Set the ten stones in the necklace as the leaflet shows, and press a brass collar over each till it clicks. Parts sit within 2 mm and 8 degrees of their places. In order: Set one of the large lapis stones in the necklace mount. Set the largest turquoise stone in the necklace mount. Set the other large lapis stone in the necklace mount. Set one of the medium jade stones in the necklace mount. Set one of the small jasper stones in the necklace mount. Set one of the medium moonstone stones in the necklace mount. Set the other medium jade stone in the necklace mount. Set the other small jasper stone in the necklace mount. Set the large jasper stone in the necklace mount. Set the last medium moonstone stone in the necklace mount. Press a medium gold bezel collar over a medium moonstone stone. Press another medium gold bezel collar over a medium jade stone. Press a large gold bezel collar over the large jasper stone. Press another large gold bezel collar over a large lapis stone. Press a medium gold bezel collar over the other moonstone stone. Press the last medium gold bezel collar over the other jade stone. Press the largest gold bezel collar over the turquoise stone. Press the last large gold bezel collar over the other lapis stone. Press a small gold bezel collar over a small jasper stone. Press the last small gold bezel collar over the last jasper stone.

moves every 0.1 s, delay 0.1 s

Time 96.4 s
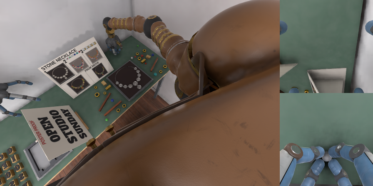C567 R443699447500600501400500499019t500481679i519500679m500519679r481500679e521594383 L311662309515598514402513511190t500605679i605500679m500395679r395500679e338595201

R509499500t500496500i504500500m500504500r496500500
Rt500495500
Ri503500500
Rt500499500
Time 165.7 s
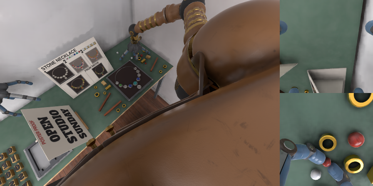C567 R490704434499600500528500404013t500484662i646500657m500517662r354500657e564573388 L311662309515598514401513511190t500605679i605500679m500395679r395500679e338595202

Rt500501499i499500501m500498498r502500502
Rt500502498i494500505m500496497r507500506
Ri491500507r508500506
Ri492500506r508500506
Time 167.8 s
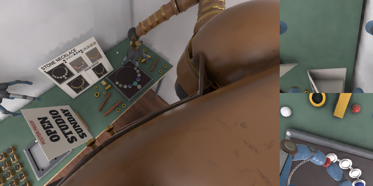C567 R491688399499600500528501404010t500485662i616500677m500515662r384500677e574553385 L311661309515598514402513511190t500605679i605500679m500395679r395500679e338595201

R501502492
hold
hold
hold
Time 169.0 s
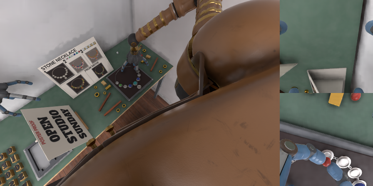C567 R491693394499600499528500404011t500484663i619500675m500515662r381500675e573558386 L311661309515598514401513511190t500605679i605500679m500395679r395500679e338595201

R501503500i507500496r493500496
R501502500i506500497r494500496
R501501499i505500497r494500497
Ri504500497m500498499
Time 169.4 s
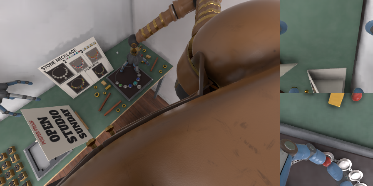C567 R491695395499600499528500404011t500484663i627500671m500515662r374500671e573559386 L311661309515598514401513511190t500605679i605500679m500395679r395500679e338595201

Ri503500498r497500498
Ri503500498r498500499
Rt500501499r498500498
R501500499i502500499r498500499
R501501499i502500499m499499499r498500499
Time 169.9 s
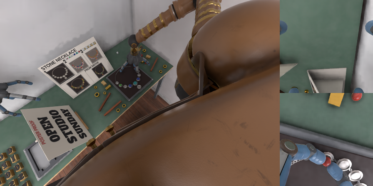C567 R491695395499600500528500404012t500484663i631500668m500516663r368500669e573559386 L311661309515598514401513511190t500605679i605500679m500395679r395500679e338595201

R500502499i502500499r498500499
R500502500i502500499m500499499r499500499
R501502500r499500499e492501502
R501502499e492501502
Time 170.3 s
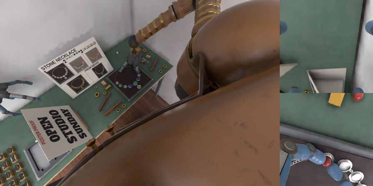C567 R491696395499600500528500404012t500484663i634500667m500516663r366500667e573560386 L311661309515598514401513511190t500605679i605500679m500395679r395500679e338595201

Rt500501500i499500500m500500501e496504501
Rt500499500i499500501m500501501r501500501
Rt500498500m500502501
Rt500498500m500503501
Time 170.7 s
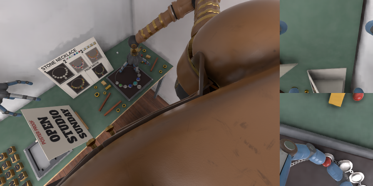C567 R491696395499600500528500404012t500484662i634500667m500516662r365500666e572560386 L311662309515598514401513511190t500605679i605500679m500395679r395500679e338595202

Rt500498500m500504501
Rm500505502
hold
hold
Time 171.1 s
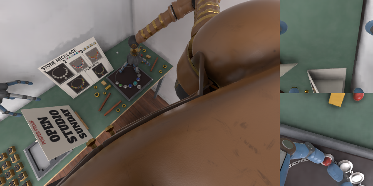C567 R491697395499600500528500404016t500481663i634500667m500517661r366500667e572560386 L311662309515598514401513511190t500605679i605500679m500395679r395500679e338595201

hold
R501491499t500497500i504500497m500503500r496500497
R501481500i507500494r494500495
R499472505500501499500t500497500i507500494m500502500r491500492
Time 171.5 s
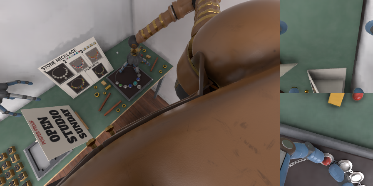C567 R491696394499600499528500404020t500481663i635500667m500520663r366500667e573559386 L311661309515598514401513511190t500605679i605500679m500395679r395500679e338595201

R497468513i507500494r492500493
R493472527500501500500i506500495r494500495e493487501
R490481539500501500500e488496503
R484491545500501500500e479506506
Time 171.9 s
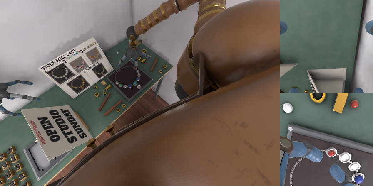C567 R489683401500600500526500404026t500477663i644500659m500523663r356500659e573551386 L310662309515598514401513511190t500605679i605500679m500395679r395500679e338595202

R478498545500502500500e472515508
R472502543501502500500e465521509
R467507538501502500500e460522508
R463510534501502500500e455525507
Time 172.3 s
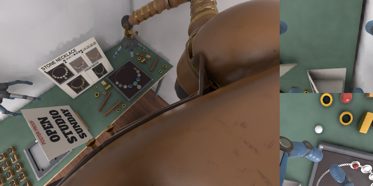C567 R480681421500600499524499403026t500477663i646500658m500523663r355500658e563556388 L311662309515598514401513511190t500605679i605500679m500395679r395500679e338595201

R461512531502502500500e451528504 Le500501504
R459515529502502500500e449530501
R459515528502502500500e445532498
R462515524e445531495
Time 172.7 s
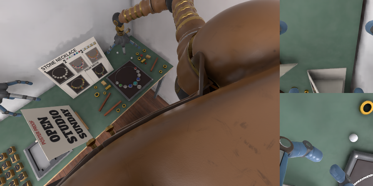C567 R462687437500600499521499402026t500477663i646500658m500523663r355500658e543567390 L311661309515598514401513511190t500605679i605500679m500395679r395500679e338595201

R467514520502501500500e447527492
R475510514
R485506508
R494503503
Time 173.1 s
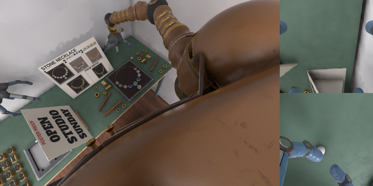C567 R448693446501600499519499402026t500477663i646500658m500523663r355500658e523578387 L311662309515598514401513511190t500605679i605500679m500395679r395500679e339595201

hold
hold
hold
R501505499
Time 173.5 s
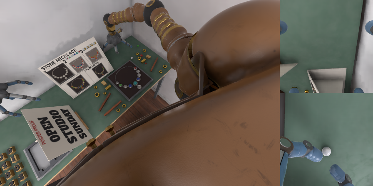C567 R446694447501600500519500402026t500477663i646500658m500523663r355500658e520579387 L311661309515598514401513511190t500605679i605500679m500395679r395500679e338595201

R501511499
R501515499
R502515499
R502513499
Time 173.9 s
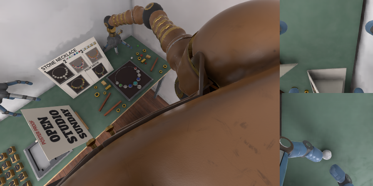C567 R446698447501600500519500402026t500477663i646500658m500523663r355500658e519583386 L311662309515598514402513511190t500605679i605500679m500395679r395500679e338595201

R502511499
R501508499
R501504499
hold
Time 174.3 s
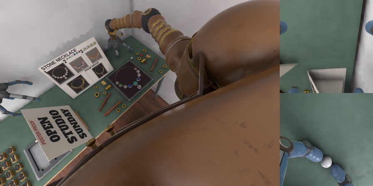C567 R446703447501600500519500402025t500478662i646500658m500523663r355500658e517587385 L311661309515598514401513511190t500605679i605500679m500395679r395500679e338595201

hold
Rt500502501m500498501
Rt500504501m500496501
Rt500504500
Rt500505500m500495500
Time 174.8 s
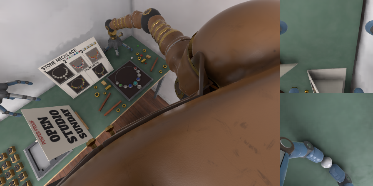C567 R446703447500600500519500402023t500479663i646500658m500521662r355500658e517587385 L311662309515598514402513511190t500605679i605500679m500395679r395500679e338595201

Rt500505500m500495500
Rt500500499m500499499
Rt500501498i497500502m500496497r505500504
Ri493500506r508500506
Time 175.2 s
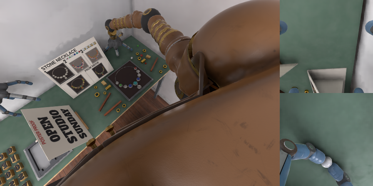C567 R446703447500600500519500402015t500483663i646500658m500518663r355500658e517587385 L311662309515598514402513511190t500605679i605500679m500395679r395500679e338595201

Rt500503499i492500506m500496498r508500506
Ri492500506r508500506
Ri492500506r508500505
Ri492500506r508500506
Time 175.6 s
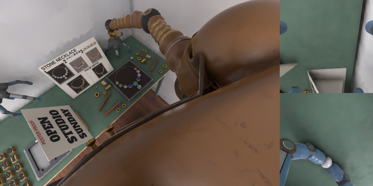C567 R446704447500600500519500402015t500483662i639500663m500518662r361500662e517587385 L311662309515598514402513511190t500605679i605500679m500395679r395500679e338595201

hold
R502501499t500504497i492500506m500494496
R502495499t500506495m500490493r508500505e493498499
R502486498t500508494i492500505m500487491r508500505
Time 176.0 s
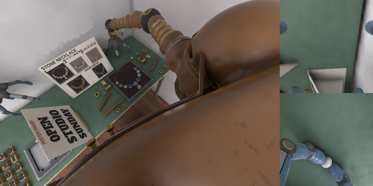C567 R446703448500600501519500402015t500483662i636500666m500518662r363500665e517587385 L311662309515598514401513511190t500605679i605500679m500395679r395500679e338595201

R503475497500502500500i494500504r508500505
R506467495500504500500i495500503r508500504
R515468487499507500500i494500504r507500504e522475507
R524473477499510500500i495500503r506500504e533471507
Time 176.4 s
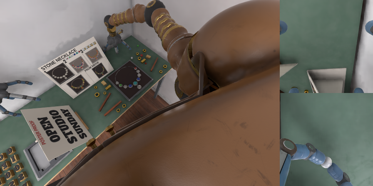C567 R447694446501600501516501401014t500483662i628500672m500517662r373500671e523578387 L311662309515598514402514511190t500605679i605500679m500395679r395500679e339595201

R531480471499513501500r505500503e539472506
R535487467499515500500i499500500r506500503e539477503
R535492467499516500500i499500500r506500503e534481502
R533494469498517500500e531484499
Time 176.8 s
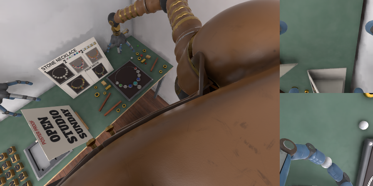C567 R459685434500600501497501400014t500483662i623500675m500517662r381500675e541564390 L311662309515598514402514511190t500605679i605500679m500395679r395500679e338595201

R532496470498517500500i497500501e529488498
R530496471499517500500i496500502e526486497
R530496470499517500500e522488497
R528495470499517500500i496500502e521487496
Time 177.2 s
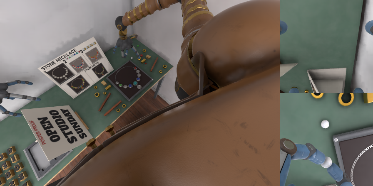C567 R471683422500600501474501403014t500483662i620500675m500517662r384500677e556555389 L311662309515598514402513511190t500605679i605500679m500395679r395500679e338595201

R527497468499517500500e518490496
R526499467499516500500e519490495
R524502464498516500500e515495496
R523506462499517499500e513498497
